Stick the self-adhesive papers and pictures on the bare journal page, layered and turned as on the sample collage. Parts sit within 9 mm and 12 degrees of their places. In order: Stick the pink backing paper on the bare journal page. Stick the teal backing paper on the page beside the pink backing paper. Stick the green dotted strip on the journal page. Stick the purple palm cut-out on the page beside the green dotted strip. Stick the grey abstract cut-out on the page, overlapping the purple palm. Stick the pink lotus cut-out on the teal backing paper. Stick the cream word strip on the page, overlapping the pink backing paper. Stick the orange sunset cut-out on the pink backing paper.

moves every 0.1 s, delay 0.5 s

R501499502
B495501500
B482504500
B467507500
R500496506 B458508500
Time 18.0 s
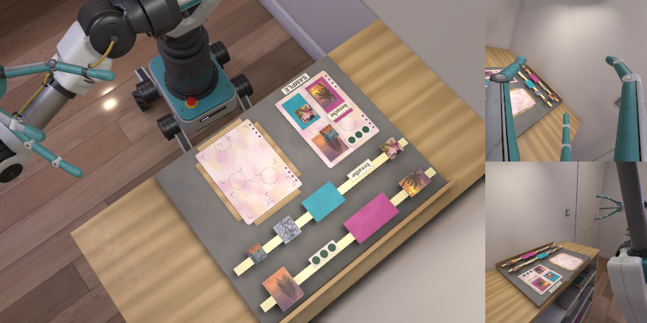C572 R435654315591507460460498408175t500404700i583548700m417548700e359736333

B457508500
R501499500 B464507500
B477505500
hold
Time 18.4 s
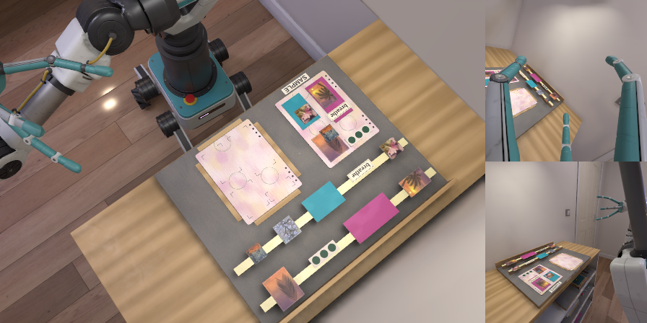C572 R433655319591507460460499408175t500404700i583548700m417548700e358736336

hold
hold
hold
hold
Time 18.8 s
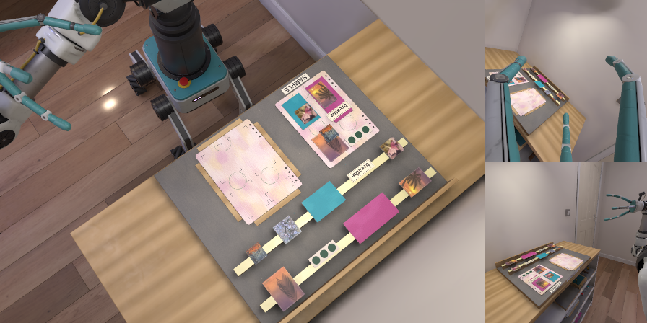C572 R428654337591507460460498408175t500404700i583548700m417548700e352735353

hold
hold
hold
hold
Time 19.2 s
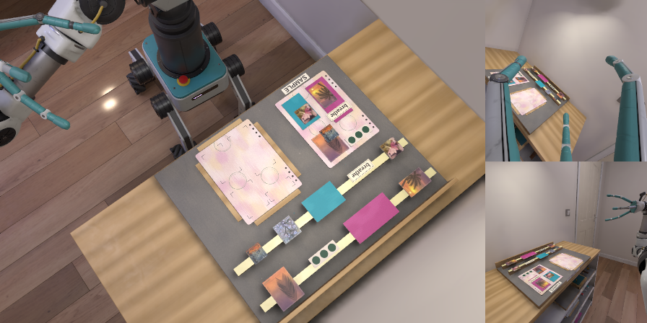C572 R427654336591507460460499408175t500404700i583548700m417548700e352736355

hold
R502499501501500500500
R503499499503500499500
R506500496506499498500e508506495
R509501493509498497500e512507492
R513502490511498496500e515508490
R516502488514498495500e516508489
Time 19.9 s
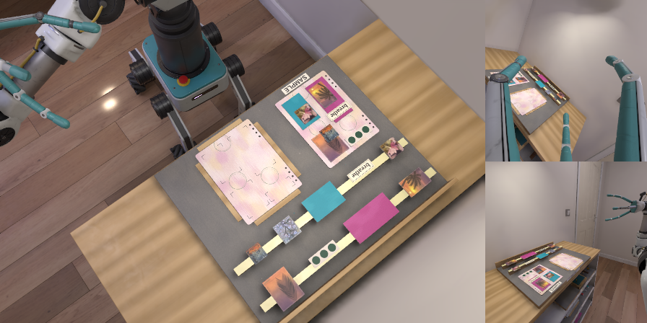C572 R427654337591507460460498408175t500404700i583548700m417548700e351736355

R520503486517497495500e518507488
R524503484520497495500e521506485
R529504483522496495500e524505484
R535505484524496495500e527505482
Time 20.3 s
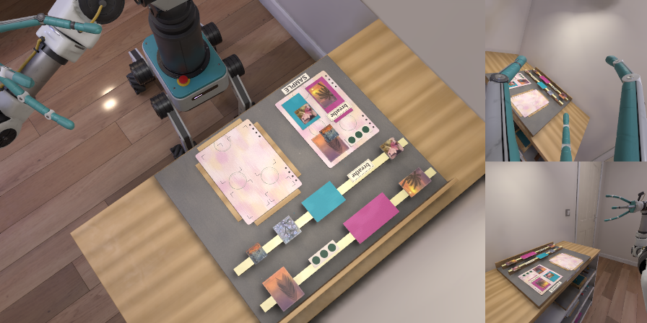C572 R429655335592508461461505408175t500404700i583548700m417548700e353736354

R541505484526496496500e530503480
R546505485527496497500e532501479
R552505487528496498500e535498479
R558506490529496499500e537496479
